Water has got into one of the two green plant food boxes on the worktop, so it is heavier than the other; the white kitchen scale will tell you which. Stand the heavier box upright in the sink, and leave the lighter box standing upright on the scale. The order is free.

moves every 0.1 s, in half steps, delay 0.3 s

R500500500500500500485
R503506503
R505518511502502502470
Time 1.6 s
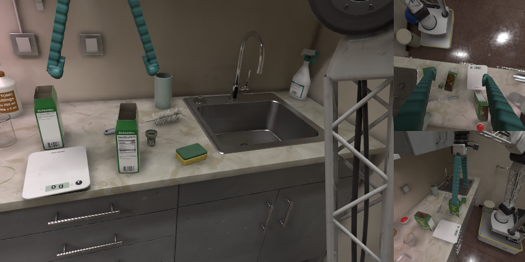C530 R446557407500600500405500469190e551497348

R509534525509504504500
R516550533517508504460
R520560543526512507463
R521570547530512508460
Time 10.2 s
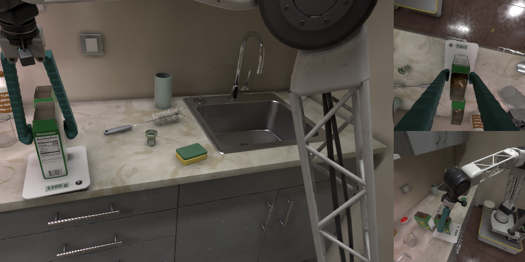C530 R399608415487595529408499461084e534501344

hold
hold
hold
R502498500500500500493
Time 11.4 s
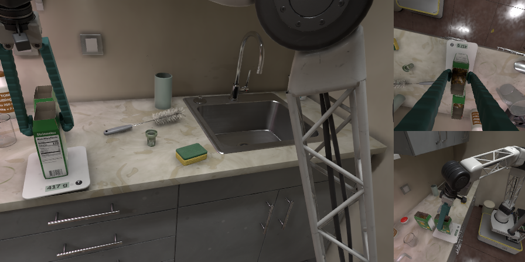C530 R399600415488595528408500461068e533502344

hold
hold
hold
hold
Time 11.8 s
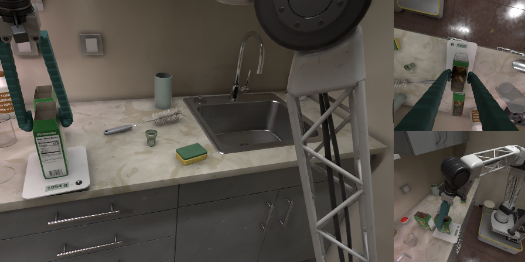C530 R399598416488595528408500461069e533502344

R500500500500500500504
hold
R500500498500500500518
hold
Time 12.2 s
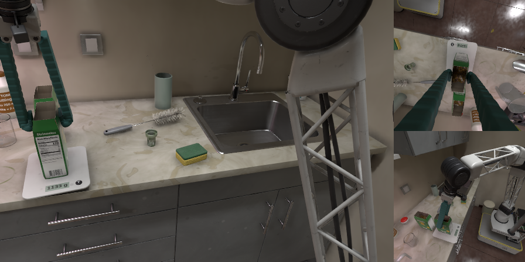C530 R399597416489595528408501461066e533502344

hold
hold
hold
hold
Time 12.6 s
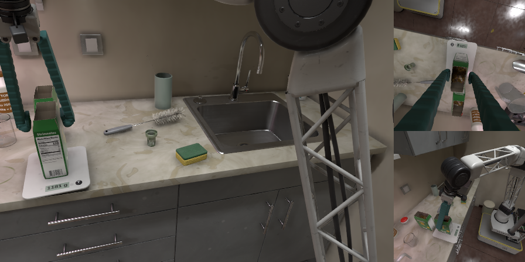C530 R399598415489595528408501461083e533502344

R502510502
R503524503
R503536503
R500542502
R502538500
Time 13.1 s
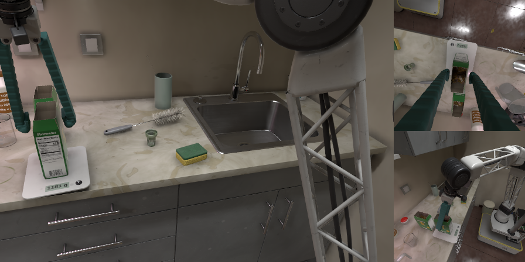C530 R399599416489595528408501461084e533502344

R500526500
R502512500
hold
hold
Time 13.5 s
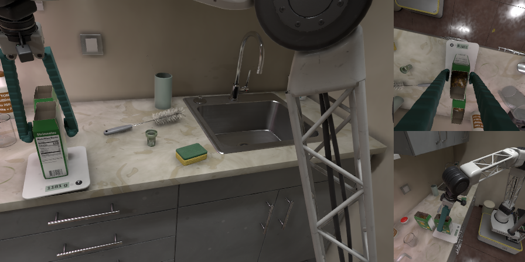C530 R399607416489595529408501461084e533502344

R500500500500500500478
hold
hold
hold
hold
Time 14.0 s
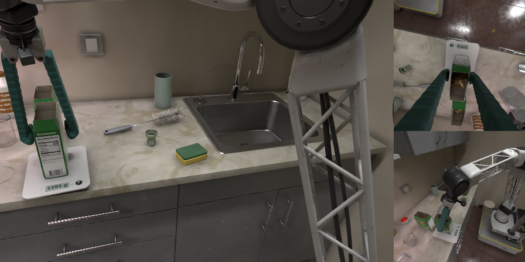C530 R399608416489595529408501461084e533502344

hold
hold
hold
R502498500500500500494
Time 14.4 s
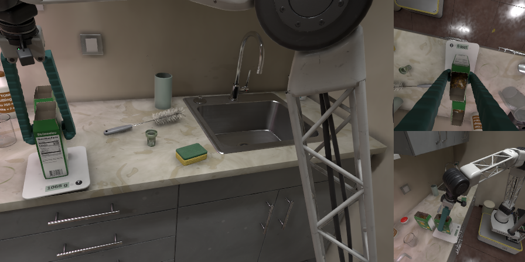C530 R399608416489595528408501461068e533502344

R500488500
R500476500
R500458500
R502446500
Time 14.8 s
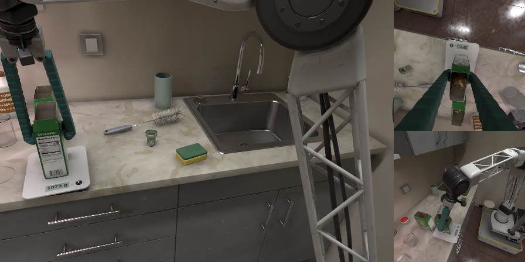C530 R399608416489595528408501461067e533502344

R502446500
R502458500
R500476500500500502500
hold
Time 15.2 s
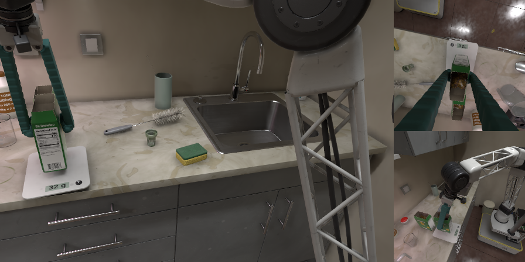C530 R399601416489595528408501461066e533502345

hold
R519494504
R539494510
R567494518
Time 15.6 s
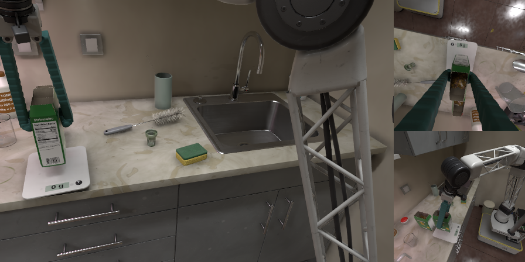C530 R399598416488595528408500461066e533502344

R589496521500502500500
R604498524
R606498528500504498500
R607498530
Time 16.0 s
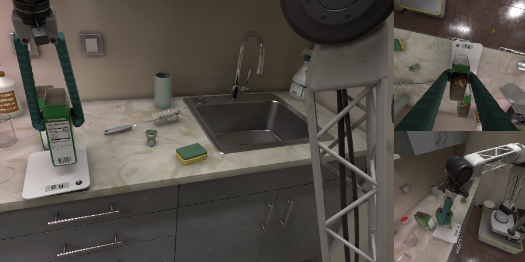C530 R411599419487595529408499461066e545498343

R606502528
R593514523
R573528517502504498500
R541542511
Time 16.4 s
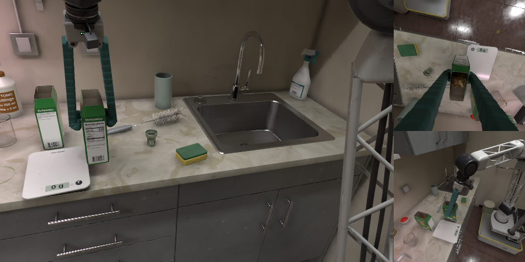C530 R433600426487595528407499462066e562493339

R517546502499502496500
R502538500
R500522498
hold
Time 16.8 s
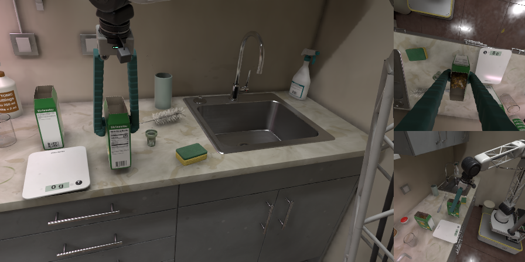C530 R444609429488595529407499464066e569492337

hold
hold
R500500500500500500518
hold
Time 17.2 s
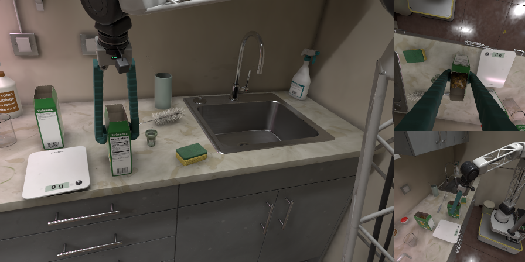C530 R443613428489595529407500464066e567493338

hold
hold
hold
hold
hold
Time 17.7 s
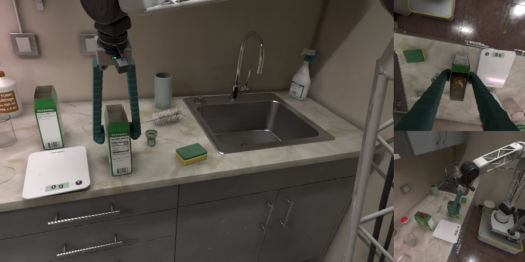C530 R443613428489595529407500464084e567493338

hold
R500484500500500502528
R500462500
R502434500
R500416500
R498402500
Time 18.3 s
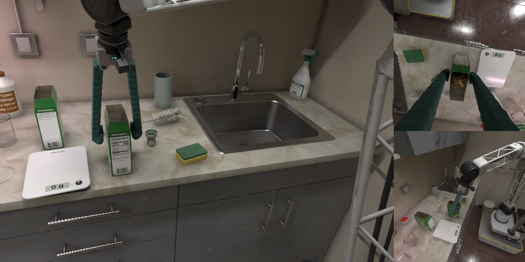C530 R443612428489595529407500464084e567492338

R493400504
R475412508
R452432515502500500500
R425458523504498499500
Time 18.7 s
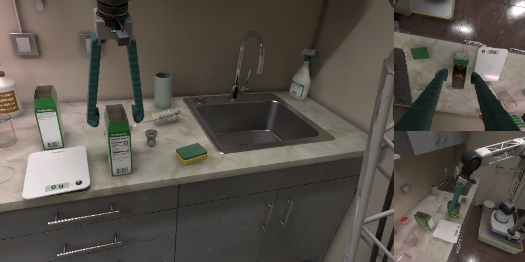C530 R443595428488595529407499464103e569492337

R406478527506498501500
R394494530507498503500
R392502530507498503500
R392506532507498505500
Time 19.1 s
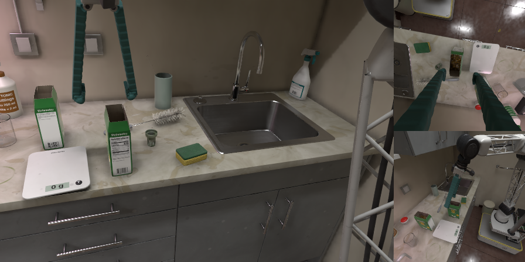C530 R434580431488595530407500463112e560494341

R392506530507498505500
R394504530507498505500
R396508529507498505500
R402510528505498505500
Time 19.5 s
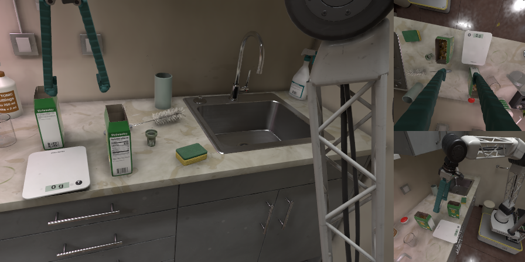C530 R412579437487594533407501462112e541500348

R411516526505496505500
R437522520
R465522510
R488514503503500503500
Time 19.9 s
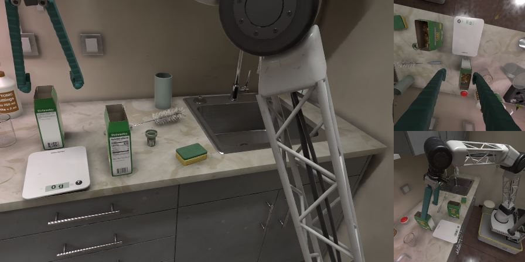C530 R389581443486592536408501461112e518510356

R498506500
hold
hold
hold
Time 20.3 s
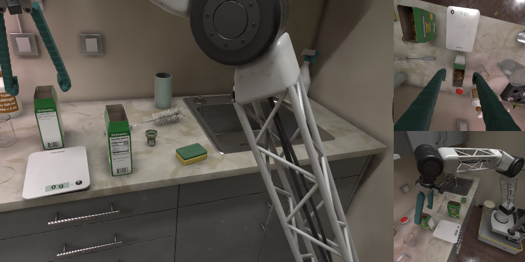C530 R382585445485592537408501461112e515512357

R499512504500500500496
R496528511500500500492
R494548518
R491558524500500500484
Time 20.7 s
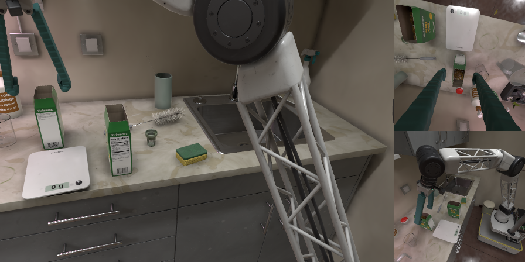C530 R382585445484591538408500461112e516511357

R490568527
R488572527500498502479
R488568527
R490562527500500502486
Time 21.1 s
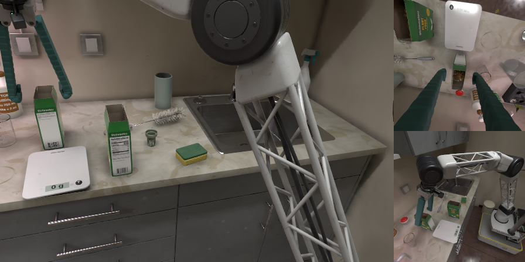C530 R381594449484591538408500461108e514512358

R492550520
R497532513500500500500
R497514507
R498506502
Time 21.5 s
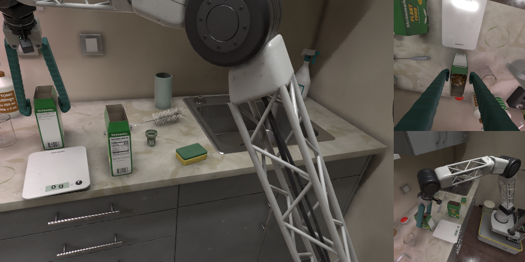C530 R378610455484591537408500460078e512514362

hold
R500498500500500500485
hold
hold
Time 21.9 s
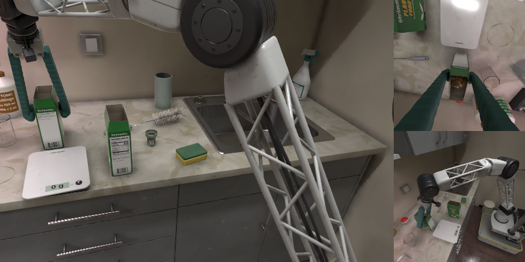C530 R377613456484591537408500460077e511515362

hold
hold
R500500498
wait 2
R500502498500500500493
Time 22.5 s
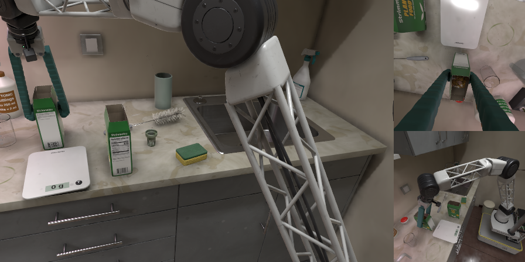C530 R377612457483591537408500460068e511515362

hold
R500496500
R500484498
R500468498
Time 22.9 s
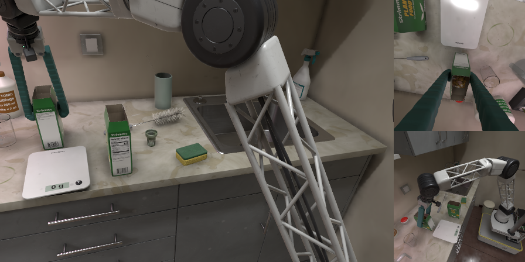C530 R377612457483591537408499460067e512515362

R500450500
R500446500
R502450500
R502464498
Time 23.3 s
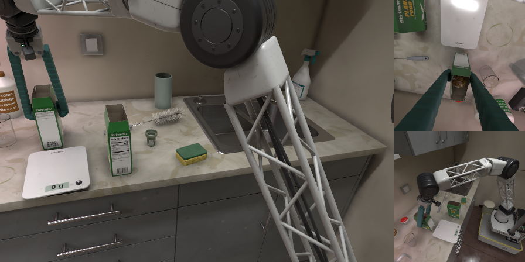C530 R377611456484591537408500460066e511515362

hold
R502490498
hold
hold
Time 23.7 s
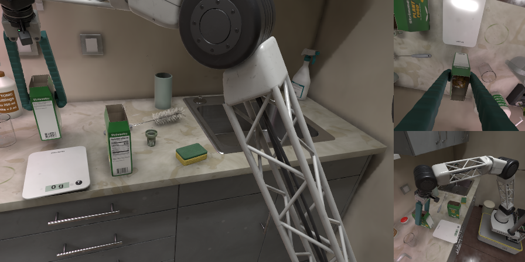C530 R377602456484591537408500460066e511515362

hold
hold
R509492486
R518490469500500498500
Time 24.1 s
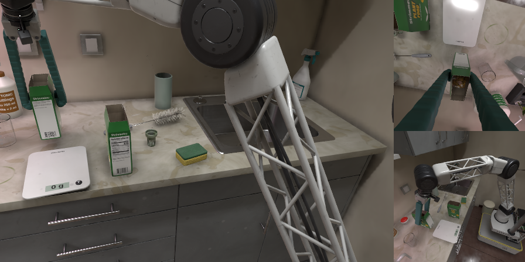C530 R377602456483591537408500460066e511515362

R531486444
R539488428
R549486414
R550486409
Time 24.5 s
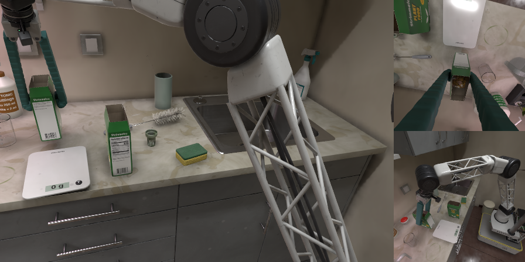C530 R379602452484591538408500460066e515512358

R552486409
R550488409
R549496414
R542506423
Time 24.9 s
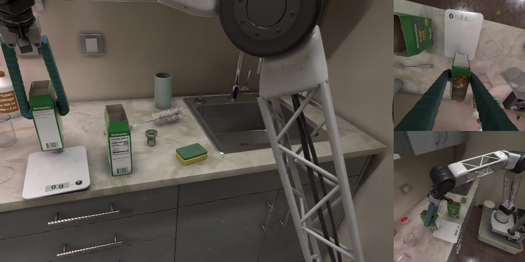C530 R389601435483591539408500460066e529504348

R529520446
R518526469
R506526489
R501512496
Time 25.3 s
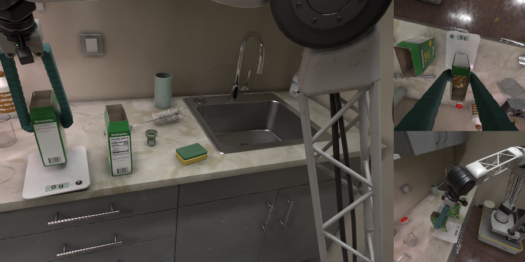C530 R397602420483591539408500460066e538500341

R502502500
hold
R502496500
hold
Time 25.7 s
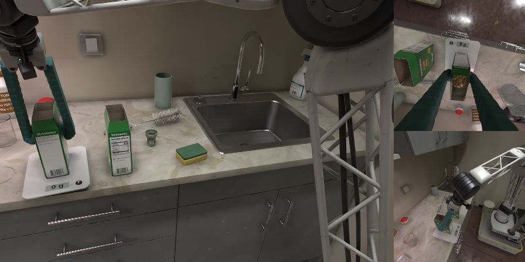C530 R399608416484591538408500461066e539499340

hold
R502494500500500500500
hold
hold
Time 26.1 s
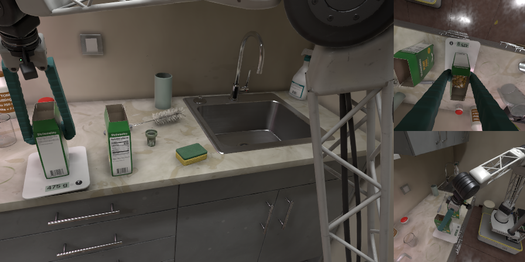C530 R399608416484591537408500460066e539499340

hold
R500500500500500500518
hold
hold
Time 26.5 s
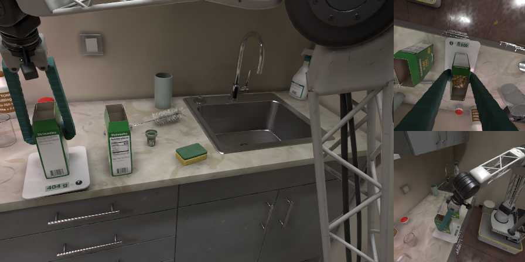C530 R399608416483591537408500460066e540499340

hold
hold
hold
hold
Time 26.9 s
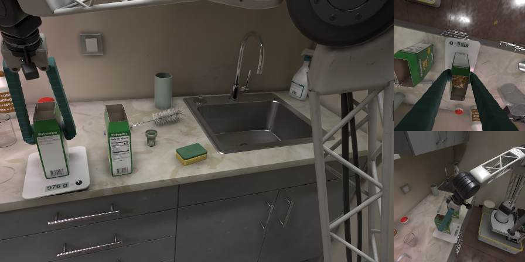C530 R399608416483591537408499460076e540499340

hold
hold
hold
hold
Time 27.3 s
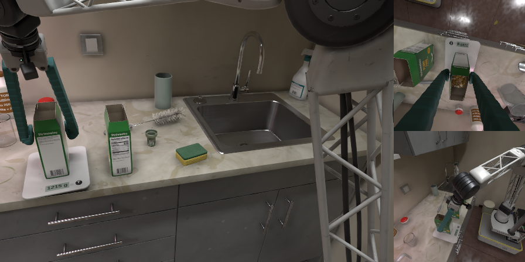C530 R399608416483591537408500460084e539499340

hold
hold
R502498500500500500478
hold
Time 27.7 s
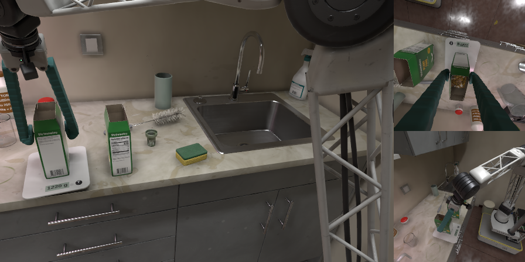C530 R399608416483591537408500460084e539499340

hold
R500500500
hold
hold
hold
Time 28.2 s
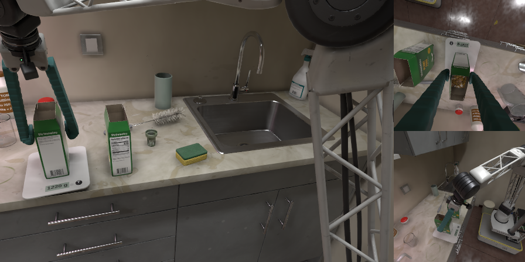C530 R399608416483591537408500460077e540499340

hold
R498498500500500500493
R498488500500502498504
R498476500
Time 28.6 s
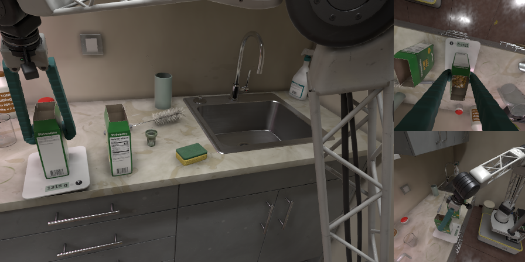C530 R399608416483591537408499460067e540499340

R500456500500502498500
R500446500
R500446498
R502462498
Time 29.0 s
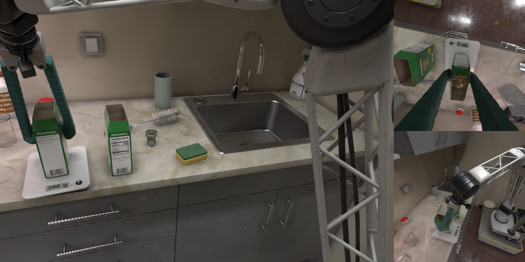C530 R399606416485592537408501461067e538500340

R502476498
hold
hold
hold
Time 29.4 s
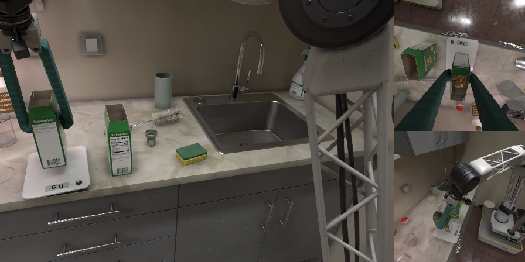C530 R399598416485592537408501462066e538500340

R506474501
R509452504
R516422507500500502500
R519402510
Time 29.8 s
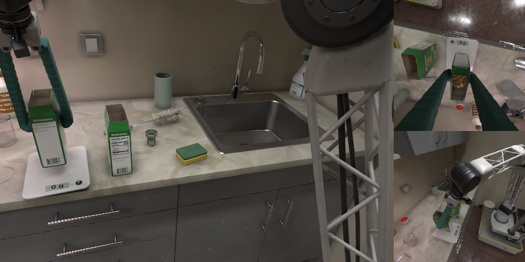C530 R399598416485592537408500462066e539499340

R525386513
R528384516502502502500
R540392522
R554402529502502502500
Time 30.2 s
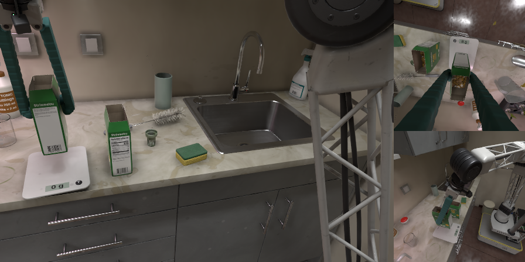C530 R402585417485592537408500461066e540499340

R575426541
R590450548
R599470552502502500500
R601484551
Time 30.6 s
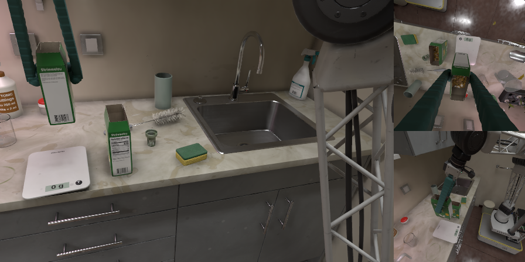C530 R410564422485592537407500462066e544498341

R602492555502504498500
R602492555
R602492553
R602492553
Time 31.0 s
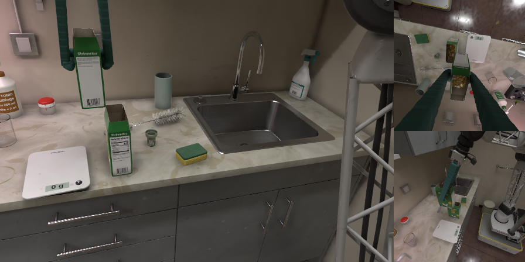C530 R429558432484592537407499463066e559494340

R604494553502504498500
R602496553
R600502554
R600508554501504496500
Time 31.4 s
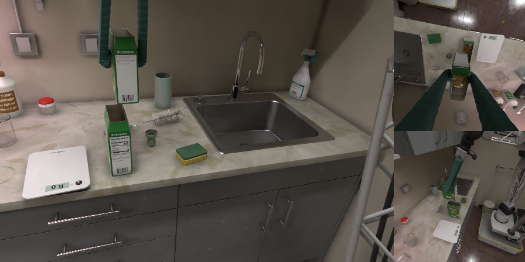C530 R450558444484591537407498463066e572492337

R599514552
R597520550
R599526550
R599528550
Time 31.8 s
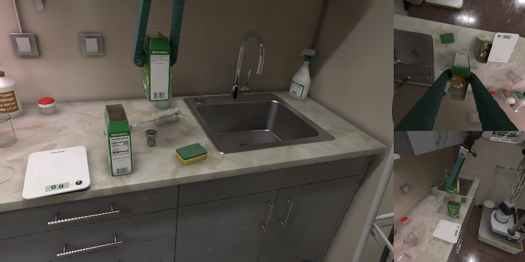C530 R471560456484591538406498465066e582491333

R595530551501504496500
R595528551
R595530551501504496500
R595530551
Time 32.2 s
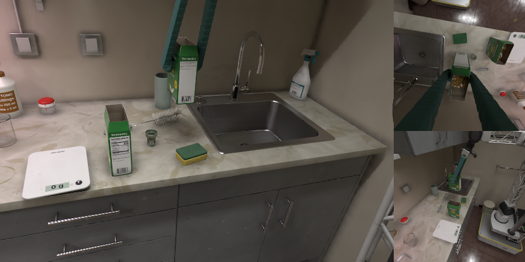C530 R491566467484591538406498465066e589490329

R595530551499504496500
R597530550
R596532553501504496500
R595532551
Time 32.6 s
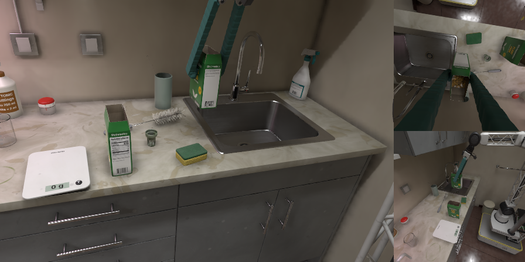C530 R514575479485591538406498466066e591490327

R593536549
R588544548
R577562542499504496500
R562576531
